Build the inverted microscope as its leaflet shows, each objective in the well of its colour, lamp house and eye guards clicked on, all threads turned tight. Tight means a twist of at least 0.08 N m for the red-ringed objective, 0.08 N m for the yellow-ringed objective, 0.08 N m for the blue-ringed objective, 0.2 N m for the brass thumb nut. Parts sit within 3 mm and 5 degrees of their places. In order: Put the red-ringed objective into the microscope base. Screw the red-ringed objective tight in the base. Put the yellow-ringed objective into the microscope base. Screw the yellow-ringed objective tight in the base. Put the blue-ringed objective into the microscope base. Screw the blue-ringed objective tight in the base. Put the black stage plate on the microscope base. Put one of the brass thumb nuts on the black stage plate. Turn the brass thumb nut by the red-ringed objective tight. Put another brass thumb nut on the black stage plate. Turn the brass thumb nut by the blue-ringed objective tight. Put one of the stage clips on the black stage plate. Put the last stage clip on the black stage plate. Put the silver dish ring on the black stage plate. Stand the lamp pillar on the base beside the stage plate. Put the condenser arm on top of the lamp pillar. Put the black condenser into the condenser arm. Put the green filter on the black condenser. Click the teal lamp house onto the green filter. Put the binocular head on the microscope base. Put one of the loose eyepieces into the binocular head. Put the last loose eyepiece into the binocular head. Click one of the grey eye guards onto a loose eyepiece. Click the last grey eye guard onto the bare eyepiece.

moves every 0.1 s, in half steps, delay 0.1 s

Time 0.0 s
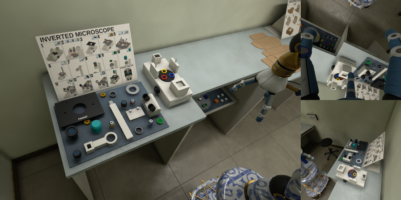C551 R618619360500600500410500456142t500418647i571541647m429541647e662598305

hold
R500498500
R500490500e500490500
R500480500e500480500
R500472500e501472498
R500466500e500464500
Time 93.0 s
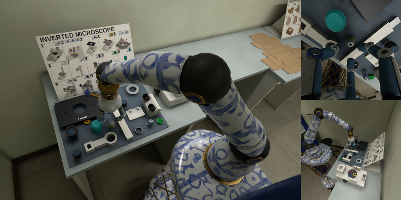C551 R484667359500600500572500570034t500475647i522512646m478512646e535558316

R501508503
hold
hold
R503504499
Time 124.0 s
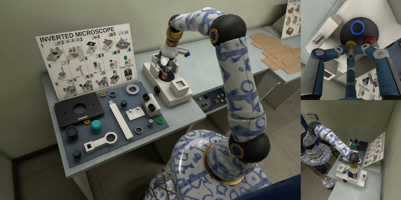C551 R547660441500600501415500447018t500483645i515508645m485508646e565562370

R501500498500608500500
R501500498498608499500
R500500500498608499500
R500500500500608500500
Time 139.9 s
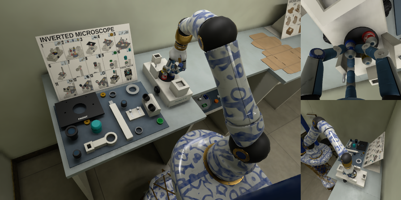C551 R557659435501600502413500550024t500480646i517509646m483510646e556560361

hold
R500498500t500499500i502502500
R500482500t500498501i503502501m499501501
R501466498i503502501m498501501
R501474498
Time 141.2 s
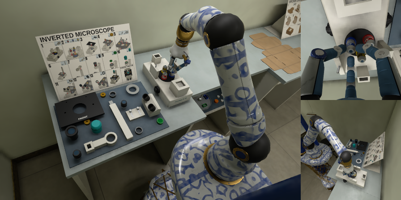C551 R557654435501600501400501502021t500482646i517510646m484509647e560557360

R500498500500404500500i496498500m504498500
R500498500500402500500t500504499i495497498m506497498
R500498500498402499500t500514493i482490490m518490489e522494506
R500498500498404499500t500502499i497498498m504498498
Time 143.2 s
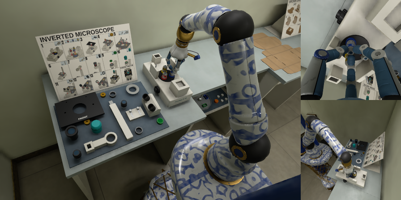C551 R557655435500600501407501464013t500486647i512506646m488508646e563556362

R502508501498612499500i500501501m500498500e467516495
R500508500500612500500e470516494
R500508500500612500500e470516494
R502508501500612500500e469518496
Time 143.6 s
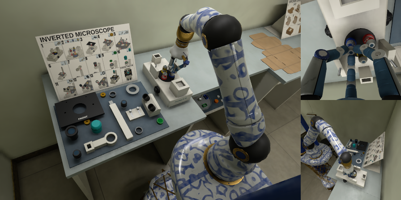C551 R557655435500600501411500546013t500486647i513507647m488508646e556559360

R502508501500612500500i499501501m500497501e469518496
R501508498500612500500e469520496
R500508500500612500500i498502500e469522496
R502508501498612499500m500497500e468526498
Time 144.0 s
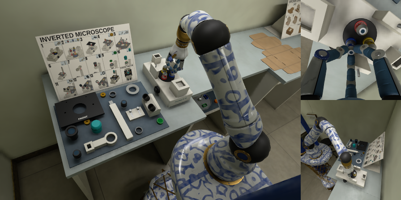C551 R557655435500600501476499597013t500486647i513507647m488508647e550563359

R502510501498612499500i497501500e470526499
R502508501500612500500e470524497
R501508498500612500500t500502500e471526495
R501508498500612500500i497501499m500497499e472528498
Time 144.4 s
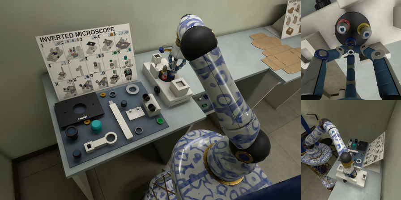C551 R557655435500600500557499582013t500485647i513508648m488507647e544568358

R502508501500612500500e472530498
R500510500500612500500t500502499i496500498e474530499
R501508498500612500500e476530499
R503508499500612500500m501498499e476530499
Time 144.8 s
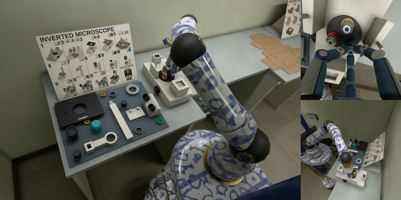C551 R557655435500600501599500511014t500485647i513508647m487506647e538573357

R502508501498612499500t500503499e478530500
R500508500498612499500i497499499e479532501
R500508500500612500500m502499499e480532499
R501508498500612500500e482530500
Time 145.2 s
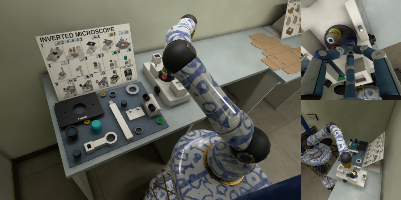C551 R557655435500600501574500433014t500485647i512508647m486507647e534580357

R503508499500612500500t500503499i497498499e484530501
R502508501498604499500m503498499e486530502
R501508498498564499500
R501508498500522500500
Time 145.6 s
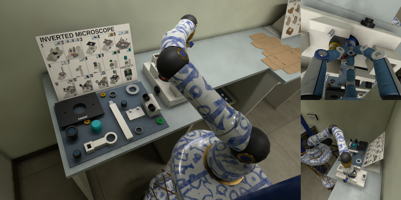C551 R557655435500600501515501401013t500486647i512508647m486507647e531584358

Rt500503499i497497499m504498499
R500508500498502499500
hold
Rt500504499m504498499
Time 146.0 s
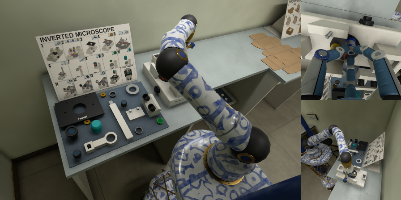C551 R557655435500600501512501401013t500486647i512508647m487507647e531584357

R503506499
R503494499i497496499m505498499
R503486499500492500500i497496498
R501488498500452500500
R501494498500412500500t500501499i500500499m503499498
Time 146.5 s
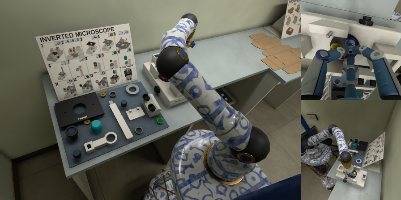C551 R557653435500600501520501402007t500489646i510505646m490506647e532582357

R500498500500394500500t500498500i502502501m499501500e513476500
R500500500500390500500t500497501m497502501
R500500500500390500500i502502501
R502498501500390500500e518476500
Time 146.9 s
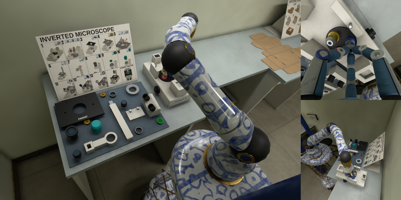C551 R557653435500600500585500447009t500487646i511506646m490506646e536576357

R500498500500390500500t500499500
R498500499500390500500
R500500500500390500500e520474501
R502500501500390500500
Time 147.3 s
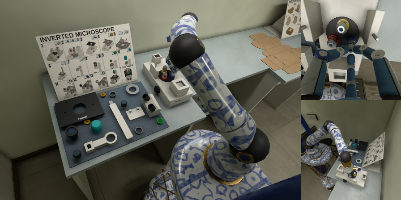C551 R557653435500600500596500528011t500486646i512507646m488507647e541570357

R500500500500390500500
R500498500500390500500e524478501
R500498500500390500500
R500500500500390500500
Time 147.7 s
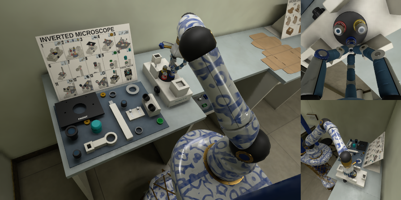C551 R557653435500600500542500591012t500486646i512507646m488507647e546565358

R502500501500390500500
R500500500500390500500e524482505
R500500500500390500500
R500500500500390500500
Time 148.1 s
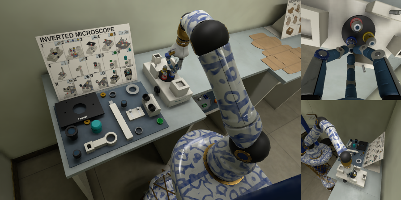C551 R557653435500600500460500592012t500486646i512507646m488507647e553560359

R501498498500390500500e527486504
R500498500500392500500
R500500500500392500500
R500500500500390500500
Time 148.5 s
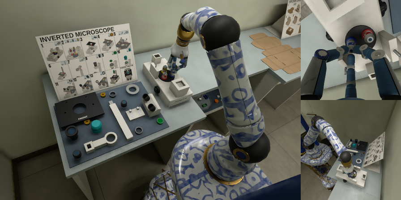C551 R557653435500600500405500531012t500486646i512507646m488507647e559557360

R500498500500390500500e523490507
R500500500500390500500
R500500500500390500500
R502500501500390500500
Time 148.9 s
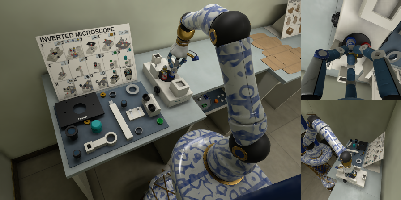C551 R557653435500600500414500449012t500486646i512507646m488507647e565555362

R500500500500390500500
R500502500500398500500e518496504
R500510500500438500500
R500520500500488500500
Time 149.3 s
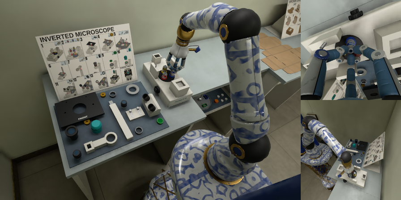C551 R557654435500600500469500405012t500486646i512507646m488507647e569554363

R500516500502544501500
R501510498500590500500
R503510499498608499500
R503510499498612499500m499499500e468512493
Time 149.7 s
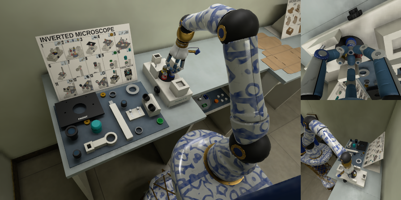C551 R557655435500600501438500422013t500486646i512507646m488508647e566555363

R501510498500614500500e463514493
R500510500500614500500i500500501m500498500
R500510500498612499500t500501500m500497500
R502510501498612499500
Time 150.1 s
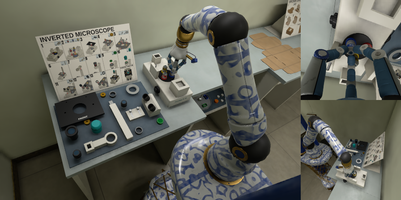C551 R557655435500600501400500495013t500485646i513507646m488509646e560557361

R502510501500614500500i499500501e465518494
R501510498500614500500e463520493
R501510498498612499500m500496500e467520495
R502510501498612499500e468522498
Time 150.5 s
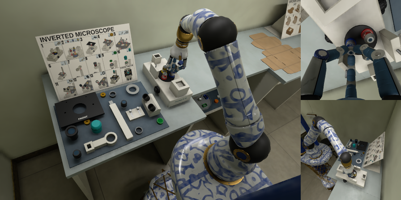C551 R557655435500600501430499571013t500486647i513507647m488508647e553561360

R502510501500614500500t500501500i498500500e469524496
R503510499500614500500m500496500e467524495
R503510499500614500500t500502500e469526496
R503510499498612499500e470526497
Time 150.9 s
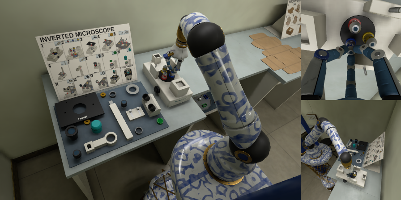C551 R557655435500600501507499600013t500485647i513507647m487508647e546565358

R503510499498612499500i497501499e470528499
R502510501500614500500m501496499e470530497
R501510498500614500500e472530498
R501510498500612500500t500503499e472530498
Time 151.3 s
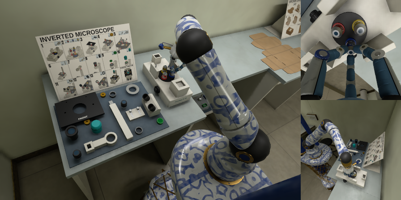C551 R557655435500600501580500560013t500485647i513507647m487507647e541571358

R503510499498612499500e474532499
R503510499498614499500i496501499e476532499
R502510501500614500500e476532499
R503510499500612500500e479532499
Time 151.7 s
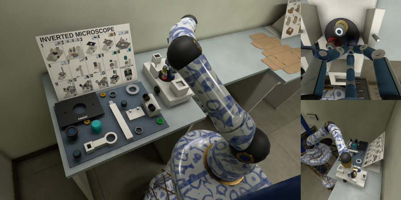C551 R557655435500600500600500491013t500485647i513507647m487506647e537575358

R501510498498612499500t500504499m502498499e480532499
R501510498498614499500t500504498i497500499e482530500
R501510498498614499500m503498498e482532500
R503508499498604499500t500504498e484532501
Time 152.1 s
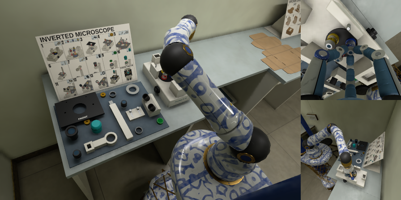C551 R557655435500600501550501413013t500485647i512508646m486506647e532582358

R502508501498566499500m504498499
Rt500505499i497499500
R501508498t500505499m505498499
Ri498498500
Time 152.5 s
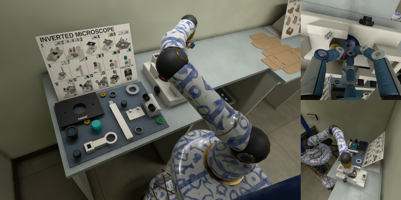C551 R557655435500600500513500401013t500485647i511508647m486507647e531585358

R501506498t500505498m506499498
R501496498
R500486500501494498500i498498499
R500488500501454498500
